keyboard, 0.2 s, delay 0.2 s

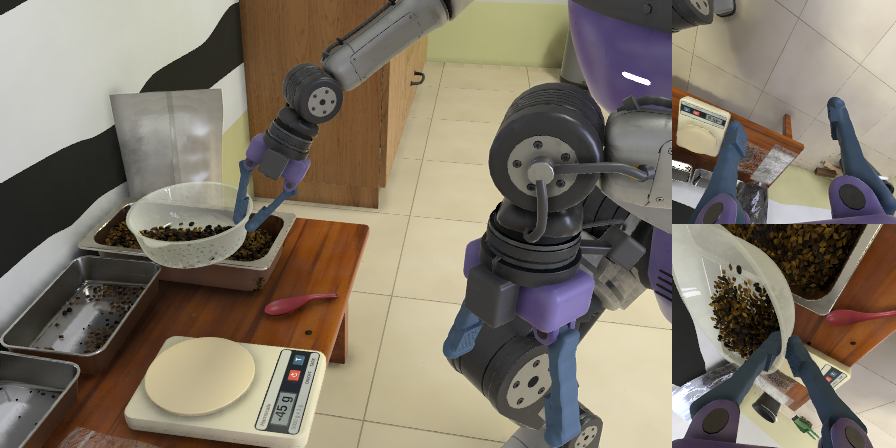R -134 474 826, -48 86 -17, 87 44 -20, 2. L 138 378 389, 0 100 0, 54 0 -84, 100. Camera 636, 0 51 86, 100 1 0

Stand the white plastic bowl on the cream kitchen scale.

R> d6 f1 s41 e1 x2
